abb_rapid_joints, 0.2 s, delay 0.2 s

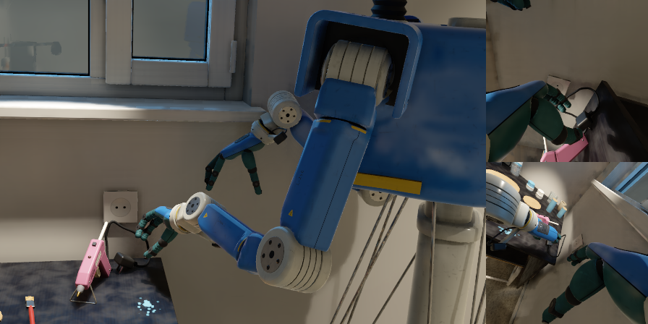R joints -6 14 -31 143 -5 -97 21, 372 -96 207, 0 0 -100, 98 17 0, 96, tips 15 -12 123, 21 106 124, 4 106 125. L joints 7 22 -42 101 -15 -31 6, 536 32 81, 61 7 -79, -56 74 -36, 47, tips 15 -16 124, 21 -78 125, 4 -79 125. Torso joints 700. Camera -49 1266 630, 27 -93 -24, -95 -30 6
T_ROB_R: MoveAbsJ [-5.5,13.9,-30.8,143.4,-5.1,-97.2,21.4], vmax, fine, tool0;
T_ROB_R: g_MoveTo 96.0;
T_ROB_R: Set_thumb [15.0,-12.0,123.1];
T_ROB_R: Set_index [21.2,105.6,124.3];
T_ROB_R: Set_middle [4.0,106.3,125.3];
T_ROB_L: MoveAbsJ [6.6,21.7,-41.7,100.8,-14.6,-31.2,6.4], vmax, fine, tool0;
T_ROB_L: g_MoveTo 47.2;
T_ROB_L: Set_thumb [15.4,-16.0,124.2];
T_ROB_L: Set_index [21.1,-77.8,125.2];
T_ROB_L: Set_middle [4.2,-78.5,125.2];
Set_torso [700.4];

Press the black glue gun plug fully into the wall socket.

T_ROB_R: MoveAbsJ [-5.6,13.9,-30.8,143.4,-5.1,-97.1,21.4], vmax, fine, tool0;
T_ROB_L: MoveAbsJ [9.4,19.3,-40.3,88.5,-16.3,-17.6,7.5], vmax, fine, tool0;
T_ROB_L: g_MoveTo 47.5;
T_ROB_L: Set_thumb [15.5,-15.6,124.3];
T_ROB_L: Set_index [21.1,-78.0,125.2];
T_ROB_L: Set_middle [4.3,-78.6,125.2];
